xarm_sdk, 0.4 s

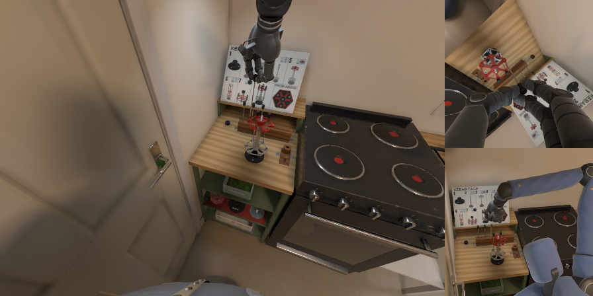R 744 -27 406, 43 2 -90, 74 56 37, 0, tips 0 -10 175, 15 15 178, -15 -1 174. Base. Camera 136 8 655, 69 10 -71, 15 -99 0
arm.set_servo_cartesian([744.0, -27.1, 406.2, 157.8, 13.0, 122.1])
arm.set_gripper_position(0)
arm.move_thumb(0.0, -9.6, 175.0)
arm.move_index(15.2, 14.9, 178.3)
arm.move_middle(-15.2, -0.6, 173.5)
base.move(0.0, 0.0, 0.0)

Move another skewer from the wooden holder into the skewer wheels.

arm.set_servo_cartesian([743.7, -27.2, 390.7, 157.8, 13.1, 122.0])
arm.move_thumb(0.0, 15.4, 160.9)
arm.move_index(15.2, -16.0, 162.4)
arm.move_middle(-15.2, -13.7, 166.6)
base.move(0.0, 0.1, 0.0)
